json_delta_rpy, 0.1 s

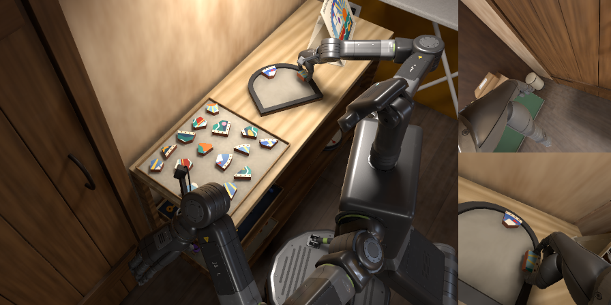R 318 -561 61, 0 0 -100, 67 -74 0, 26, tips 15 18 124, 15 72 126, 6 45 63, -10 42 56, -22 41 51. L 446 396 365, 0 0 -100, -76 -65 0, 96, tips 15 12 123, 21 -106 124, 4 -106 125, -13 -107 122, -28 -104 102. Base. Camera 189 665 1240, 20 -54 -82, -95 -33 -1

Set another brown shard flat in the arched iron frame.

{"right": {"position": {"x": 0.0, "y": -0.2, "z": -4.9}, "rotation": {"roll": 0.1, "pitch": -0.4, "yaw": 0.0}, "grip": 0.11, "thumb": {"thumb_x": -0.4, "thumb_y": -2.2, "thumb_z": 0.5}, "index": {"index_x": -0.2, "index_y": 1.7, "index_z": 0.1}}}
